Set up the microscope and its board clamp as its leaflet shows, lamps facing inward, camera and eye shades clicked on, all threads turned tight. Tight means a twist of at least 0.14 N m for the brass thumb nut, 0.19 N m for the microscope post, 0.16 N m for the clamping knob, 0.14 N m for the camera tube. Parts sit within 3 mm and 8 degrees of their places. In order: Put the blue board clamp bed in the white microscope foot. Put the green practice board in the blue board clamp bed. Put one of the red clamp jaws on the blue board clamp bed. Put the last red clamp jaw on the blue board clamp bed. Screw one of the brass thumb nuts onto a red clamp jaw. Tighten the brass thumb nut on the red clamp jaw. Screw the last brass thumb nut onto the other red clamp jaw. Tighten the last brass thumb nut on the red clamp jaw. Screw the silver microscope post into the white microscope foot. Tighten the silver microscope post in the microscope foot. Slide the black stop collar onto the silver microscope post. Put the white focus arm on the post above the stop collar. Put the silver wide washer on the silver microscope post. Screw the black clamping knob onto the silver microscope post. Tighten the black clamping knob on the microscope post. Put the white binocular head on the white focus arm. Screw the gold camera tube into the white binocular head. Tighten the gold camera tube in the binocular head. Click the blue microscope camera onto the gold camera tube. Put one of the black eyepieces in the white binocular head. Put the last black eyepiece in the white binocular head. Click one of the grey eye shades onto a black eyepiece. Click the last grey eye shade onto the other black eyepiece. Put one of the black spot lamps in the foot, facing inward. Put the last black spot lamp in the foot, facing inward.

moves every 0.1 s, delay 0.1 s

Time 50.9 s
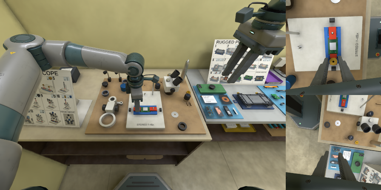C548 R582570331500600500500500600032e649521283 L493627338500600500518500402032e409546335 E500548

L499499499500432500500e500500500
L499499499500429500500
L499499500501428500500
L499499499501427500500
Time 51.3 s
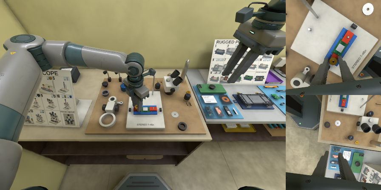C548 R582570331500600500500500600032e649521283 L493626338500600500578500437032e409546335 E500548

L499499499501427500500e499498500
L499500499500427500500
L499499499500427500500
L500500499500427500500
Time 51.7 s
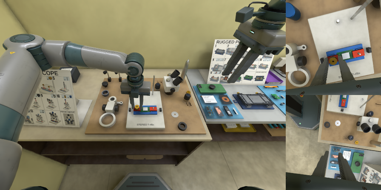C548 R582570331500600500500500600032e649521283 L493627338500600500599500510032e409546335 E500548

L500499499500427500500e499499500
L499499499500427500500
L499499499500427500500
L499499499500427500500
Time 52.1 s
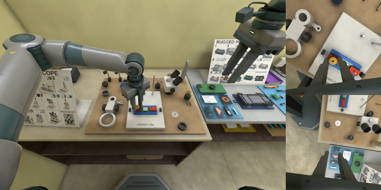C548 R582570331500600500500500600032e649521283 L493626338500600500563500578032e409545335 E500548

L499499499500427500500
L499499499500427500500e499499500
L499499499500427500500
L499499499500427500500
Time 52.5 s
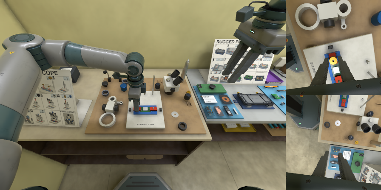C548 R582570331500600500500500600032e649521283 L493626338500600500480500598032e409546335 E500548

L500500499500427500500
L500500499500427500500e500499500
L499500499500427500500
L499499499500427500500
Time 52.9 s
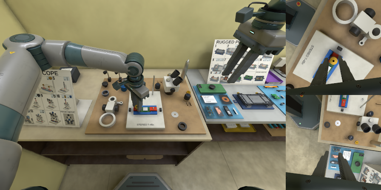C548 R582570331500600500500500600032e649521283 L493626338500600500422500563032e409545335 E500548

L499498499500427500500
L499499499500427500500
L499499499500427500500
L499500500500427500500e500498500
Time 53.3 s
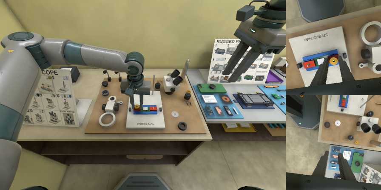C548 R582569331500600500500500600032e649521283 L493626338500600500401500489032e409545335 E500548

L499499500500427500500
L499499499500427500500
L500499499500428500500
L499499499501444500500
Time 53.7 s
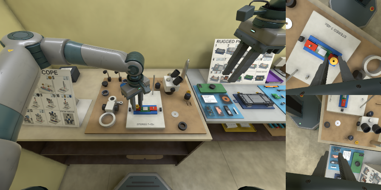C548 R582569331500600500500500600032e649521283 L493626338500600500445500416032e409544335 E500548

hold
L499499499
L499499499500495499500
hold
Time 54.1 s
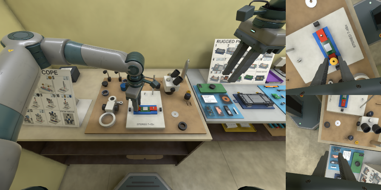C548 R582569331500600500500500600032e649521283 L493626338500600500472500404032e409544335 E500548

hold
L500500499500500500483
hold
hold
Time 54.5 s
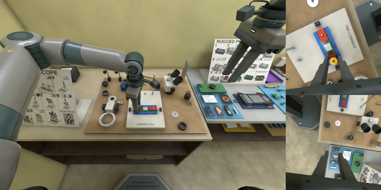C548 R582569331500600500500500600032e649521283 L493626338500600500473500404032e409544335 E500548

L499499499
hold
hold
L499499500500502500500
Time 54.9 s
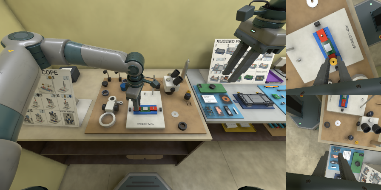C548 R582569331500600500500500600032e649521283 L493626338500600500473500404023e409544335 E500548

L499499500500519500500
L499499500500542500500
L499499500501562500500e499499500
L499499500500573500500
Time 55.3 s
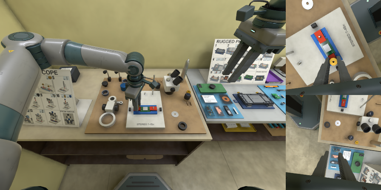C548 R582569331500600500500500600032e649521283 L493626338500600500443500418023e409545335 E500548

L499499500500577500500
L499499500500578500500
L499499500500578500500e499499500
L500499500500578499500
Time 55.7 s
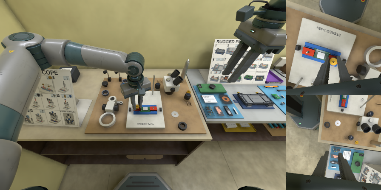C548 R582569331500600500500500600032e649521283 L493626337500600500401500486023e409545335 E500548

L500499501500579499500
L500499501500579499500
L500499501501579499500e499501500
L501499500501579499500
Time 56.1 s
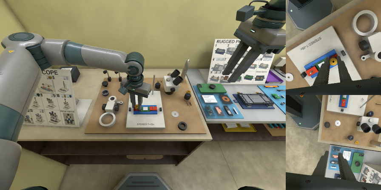C548 R582569331500600500500500600032e649521283 L493626338499600499423500564023e409545335 E500548

L501499500501579499500
L501499500500579499500
L501499500500579499500e500501500
L501499500500579499500
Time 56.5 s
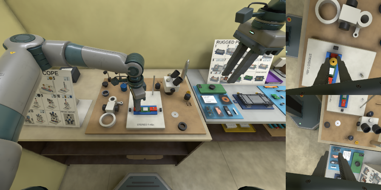C548 R582570331500600500500500600032e649521283 L493627338499600500486500599023e409546335 E500548

L501499499500579499500
L501499499500579499500e501500500
L501499499500579499500
L501499498500579499500
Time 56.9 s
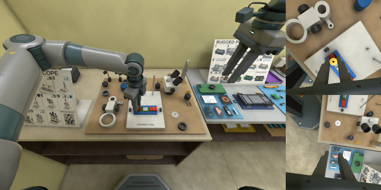C548 R582570331500600500500500600032e649521283 L493627338499600500565500576023e409546335 E500548

L501499498500579500500
L501499498500579500500e500500500
L501499498499579500500
L500499498499579500500
